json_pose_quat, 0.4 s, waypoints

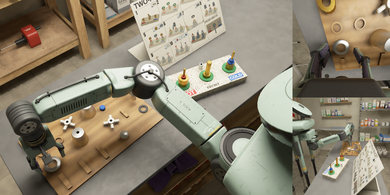R 692 331 51, 0 -1 -100, -26 -97 0, 72. Base. Camera 172 435 943, 40 -44 -80, -75 -66 -1
{"arm": {"position": [0.692, 0.331, 0.051], "rotation": [0.003, 0.991, -0.130, 0.001], "gripper": 0.072}, "base": [0.000, 0.000, 0.000]}

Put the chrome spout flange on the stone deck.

{"arm": {"position": [0.691, 0.331, 0.030]}}
